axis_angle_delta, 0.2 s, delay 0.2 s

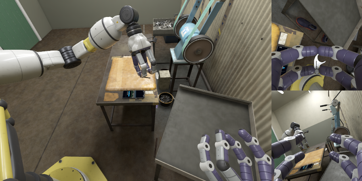R 712 -442 754, 55 81 21, 81 -45 -37, 75, tips 29 -51 234, 29 50 234, -29 50 234, -29 -50 234. L 795 31 676, -12 -55 -83, -30 -78 56, 0, tips 29 13 210, 29 -10 210, -29 -17 211, -29 18 210. Camera 384 -423 1209, 39 56 -73, 78 -62 -6

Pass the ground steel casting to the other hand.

right position: -0.3 0.2 -0.1; rotation: 0.90 0.43 -0.05 8.4; thumb: 0.0 -0.1 0.0; index: 0.0 0.0 0.0; middle: 0.0 0.0 0.0; ring: 0.0 0.0 0.0
left position: -0.5 -8.3 2.3; rotation: -0.24 0.69 0.69 16.6; gripper: 0.0; thumb: 0.0 -0.1 0.0; index: 0.0 0.2 -0.1; middle: 0.0 0.3 -0.2; ring: 0.0 -0.3 -0.1
